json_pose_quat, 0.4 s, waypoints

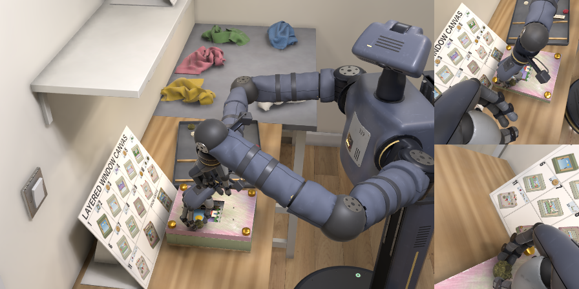R 583 31 87, 0 0 -100, 93 36 0, 22, tips 15 28 124, 24 64 125, 6 66 125, -10 43 56, -22 42 51. L 529 192 345, -36 14 -92, -45 84 30, 4, tips 15 -37 125, 24 -56 125, 6 -56 125, -10 -40 67, -22 -39 60. Base. Camera 664 1133 1165, -10 -80 -59, -99 14 -2
{"right": {"position": [0.583, 0.031, 0.087], "rotation": [0.001, 0.565, 0.825, 0.000], "gripper": 0.022, "thumb": [0.015, 0.028, 0.124], "index": [0.024, 0.064, 0.125], "middle": [0.006, 0.066, 0.125], "ring": [-0.010, 0.043, 0.056], "little": [-0.022, 0.042, 0.051]}, "left": {"position": [0.529, 0.192, 0.345], "rotation": [0.158, 0.256, -0.947, -0.117], "gripper": 0.004, "thumb": [0.015, -0.037, 0.125], "index": [0.024, -0.056, 0.125], "middle": [0.006, -0.056, 0.125], "ring": [-0.010, -0.040, 0.067], "little": [-0.022, -0.039, 0.060]}, "base": [0.000, 0.000, 0.000]}

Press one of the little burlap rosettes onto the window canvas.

{"right": {"position": [0.584, 0.031, 0.087], "gripper": 0.026, "thumb": [0.015, 0.026, 0.124], "index": [0.024, 0.067, 0.125], "middle": [0.006, 0.069, 0.125], "ring": [-0.010, 0.044, 0.056], "little": [-0.021, 0.041, 0.052]}, "left": {"position": [0.529, 0.191, 0.345], "index": [0.024, -0.057, 0.125], "little": [-0.021, -0.039, 0.060]}}
